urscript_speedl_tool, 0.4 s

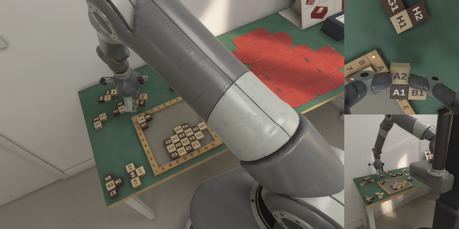R -239 709 549, -1 100 3, 8 -3 100, 21, tips 0 -26 158, 30 118 163, 0 19 161, -30 124 157. Base. Camera 775, -10 83 55, 99 12 0

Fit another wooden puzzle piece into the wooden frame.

speedl(in_tool([-0.081, -0.151, -0.006, 0.00, -0.03, 0.74]), a=5)
rq_move(244)
set_thumb([0.000, 0.000, 0.000])
set_index([0.000, 0.000, 0.000])
set_middle([0.000, 0.000, 0.000])
set_ring([0.000, 0.000, 0.000])
set_base([0.000, 0.000, 0.000])
